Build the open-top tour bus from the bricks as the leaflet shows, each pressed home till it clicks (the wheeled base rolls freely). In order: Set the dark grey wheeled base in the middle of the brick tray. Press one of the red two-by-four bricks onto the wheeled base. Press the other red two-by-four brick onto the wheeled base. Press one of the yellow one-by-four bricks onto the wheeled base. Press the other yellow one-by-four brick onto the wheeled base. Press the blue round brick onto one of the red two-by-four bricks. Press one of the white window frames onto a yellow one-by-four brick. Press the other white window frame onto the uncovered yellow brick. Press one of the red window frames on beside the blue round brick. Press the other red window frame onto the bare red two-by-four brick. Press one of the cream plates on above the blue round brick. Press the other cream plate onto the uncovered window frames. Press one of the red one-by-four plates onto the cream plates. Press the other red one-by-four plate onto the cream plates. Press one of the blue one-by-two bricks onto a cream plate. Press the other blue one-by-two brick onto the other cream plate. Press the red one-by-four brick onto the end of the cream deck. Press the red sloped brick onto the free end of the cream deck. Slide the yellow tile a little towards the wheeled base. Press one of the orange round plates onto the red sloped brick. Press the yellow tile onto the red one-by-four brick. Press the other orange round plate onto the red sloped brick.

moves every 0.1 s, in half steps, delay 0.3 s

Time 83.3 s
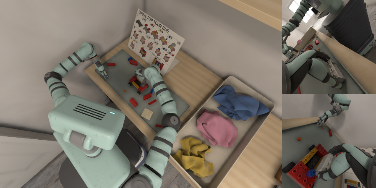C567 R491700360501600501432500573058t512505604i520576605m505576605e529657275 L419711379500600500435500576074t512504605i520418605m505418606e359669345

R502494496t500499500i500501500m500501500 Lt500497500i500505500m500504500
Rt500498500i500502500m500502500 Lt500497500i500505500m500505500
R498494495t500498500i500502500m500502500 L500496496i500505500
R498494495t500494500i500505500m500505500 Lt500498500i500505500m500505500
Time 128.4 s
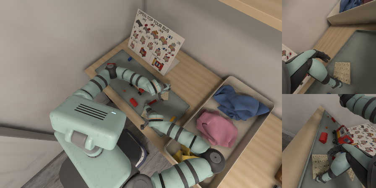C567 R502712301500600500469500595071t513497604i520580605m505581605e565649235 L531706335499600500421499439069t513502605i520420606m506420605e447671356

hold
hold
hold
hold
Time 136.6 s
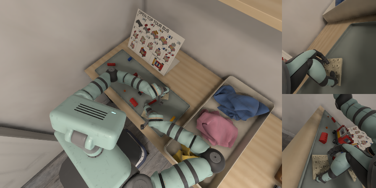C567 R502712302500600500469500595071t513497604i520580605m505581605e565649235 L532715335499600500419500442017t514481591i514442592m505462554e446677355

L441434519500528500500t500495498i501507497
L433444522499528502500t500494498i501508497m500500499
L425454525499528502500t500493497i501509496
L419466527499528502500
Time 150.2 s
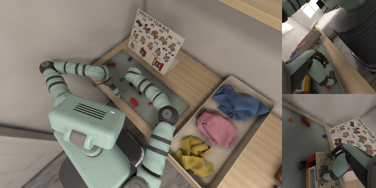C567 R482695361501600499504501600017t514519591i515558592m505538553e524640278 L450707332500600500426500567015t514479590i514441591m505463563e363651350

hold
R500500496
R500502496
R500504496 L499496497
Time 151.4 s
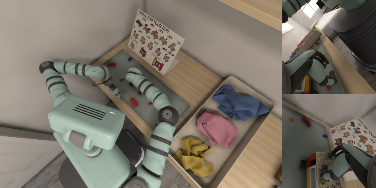C567 R482696361501600498503502600017t515519591i515559591m505538553e524641278 L450707332500600500426500567015t514479590i514441591m505463563e363651350

R501528498t500507498i501490498
hold
R502526496494502499500
hold
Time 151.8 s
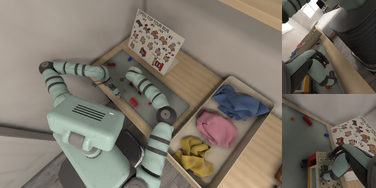C567 R482697361501600496503504600017t514519591i514558590m505538553e522642278 L450706332500600500426500567015t514479590i514441591m505463563e363651350

hold
hold
hold
R502518496498500499500t500506498i501493499
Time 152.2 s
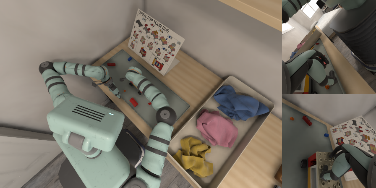C567 R482697361501600496503504600017t514518591i514558590m505538553e522642278 L450707332500600500426500567015t514479590i514441591m505463563e363651350

R503512495500500500500t500502500i500498500
R503506495500500500500t500499500i500501500
R502500496503500499500t500498500i500501500
R502498496t500497500i500502500
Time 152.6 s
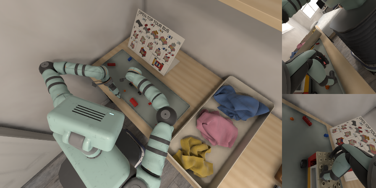C567 R482697361501600497503503600017t514518590i514558590m505538553e522642278 L450707332500600500426500567015t514479590i514441591m505463563e363651350

R500496496t499497500i499503500
R500496496502500501500t499496501i499504500
R500494496i499504500
R500488496i500502500e497490501
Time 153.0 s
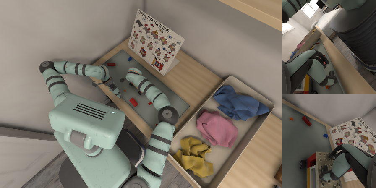C567 R482697361501600498503502600019t514517590i514559590m505538553e524641278 L450707332500600500426500567015t514479590i514441591m505463563e363651350

R501482494t500499500
R512476484500496500500t500500499i500500501m500499504
R526472468500492500500i500501501m500500505 L502496496
R545474446502490501500t500501500m500500505 L518492484499508502500
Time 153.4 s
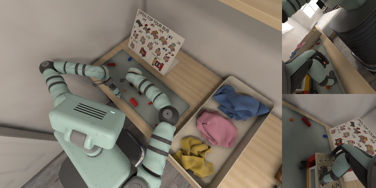C567 R482696361501600499503501600025t513513591i514563590m505538553e524640277 L450707332500600500426500567015t514479590i514441591m505463563e363651350

R561478429502488501500m500500505 L538488471500516500500
R572482421500486500500m500499504 L559486459500522500500
R570486420500486500500m500499504 L570484449500526500500
R568490419499486502500 L575484447500528500500
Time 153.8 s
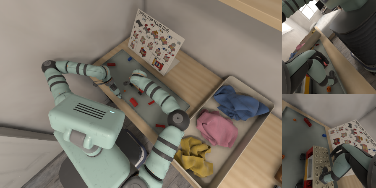C567 R490690353501600500497500600025t513514590i514564591m505537558e533636272 L453706330500600500429500570015t514479590i514441591m505463563e365652352

R568492419497486501500m500500501 L576488445498528499500
R571492418498486499500 L577490443499526497500
R571494418500486500500 L576492445499526497500
R568496419499484502500 L576496445499526497500
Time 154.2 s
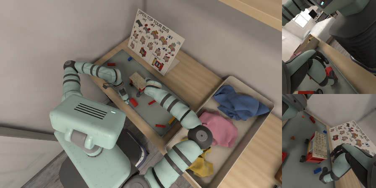C567 R505688335500600501486499599024t513514591i514564591m505536562e552635256 L468703320499600499444500583015t514479590i514441591m505463563e385666362

R568496419499484502500 L576498445501526498500e621530486
R571498418500486500500 L578500446501526498500
R570500420500486500500 L576502445498526499500
R570500420497486501500 L574506446498526499500
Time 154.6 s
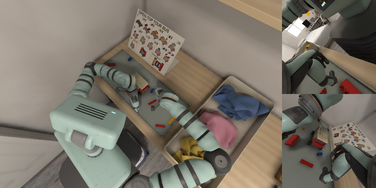C567 R518687320500600502476498597024t513514591i514564591m505536562e564636235 L483703309500600499460501592015t514479590i514441591m505463563e413674364

R570502420497486501500 L575508447499526497500
R569504422500486500500 L574510448499526497500
R567506421500486500500e493502415 L572514449499526497500
R562508427500486500500e490502427 L568522452499526497500
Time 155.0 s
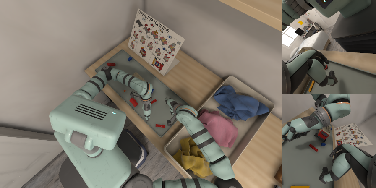C567 R536687301500600502465498594024t513514591i514564591m505536562e569637212 L502704296499600498482501598015t514479590i514441591m505463563e438677358

R555510437500486500500e489504442 L562528456498526499500
R542512453499488502500 L545532470496522498500
R529514467500490500500 L525530485497518497500
R512510484 L506518496499510497500
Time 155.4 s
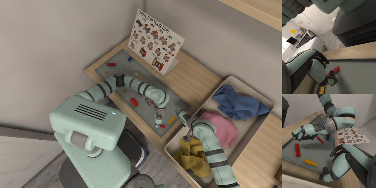C567 R548689286499600503456497590024t513514591i514564591m505536562e567638192 L516708286499600499500501600015t514480590i514441591m505463563e458678345

R502500496498498499500 L500504500
L497498501
hold
hold
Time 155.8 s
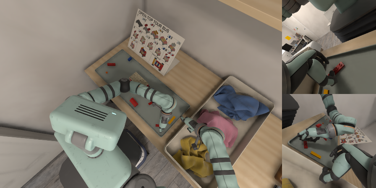C567 R556692278499600503450496586024t513514591i514564591m505536562e566639186 L523714281499600497514503599015t514479590i514441591m505463563e466680337

hold
R494496499
L497496503
hold
hold
